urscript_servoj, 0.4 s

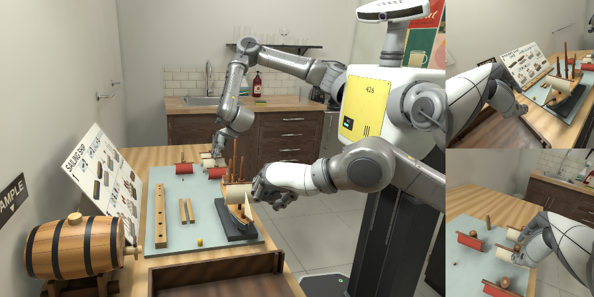R joints 99 55 -120 112 -118 80 -3, 571 -308 97, 37 2 -93, 7 -100 0, 19, tips 15 26 134, 17 75 136, 7 47 80, -11 43 71. L joints 3 66 4 134 76 -52 24, 531 310 218, 14 -45 -88, -88 35 -32, 18, tips 15 -27 135, 17 -75 136, 7 -47 80, -11 -43 71. Torso joints 752. Base. Camera 721 843 536, -15 -93 -34, -99 15 2
servoj([1.7312, 0.9657, -2.0867, 1.9529, -2.0548, 1.4013, -0.0520]) # right
rq_move(209) # right
set_thumb([0.015, 0.026, 0.134]) # right
set_index([0.017, 0.075, 0.136]) # right
set_middle([0.007, 0.047, 0.080]) # right
set_ring([-0.011, 0.043, 0.071]) # right
servoj([0.0517, 1.1478, 0.0633, 2.3375, 1.3212, -0.9048, 0.4179]) # left
rq_move(211) # left
set_thumb([0.015, -0.027, 0.135]) # left
set_index([0.017, -0.075, 0.136]) # left
set_middle([0.007, -0.047, 0.080]) # left
set_ring([-0.011, -0.043, 0.071]) # left
set_torso([0.752])
set_base([0.000, 0.000, 0.0000])

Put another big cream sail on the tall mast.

servoj([1.7151, 0.9600, -2.0858, 1.9498, -2.0690, 1.3944, -0.0375]) # right
rq_move(226) # right
set_thumb([0.016, 0.030, 0.134]) # right
set_index([0.017, 0.067, 0.136]) # right
set_middle([0.007, 0.048, 0.080]) # right
servoj([0.0513, 1.1479, 0.0639, 2.3374, 1.3222, -0.9046, 0.4174]) # left
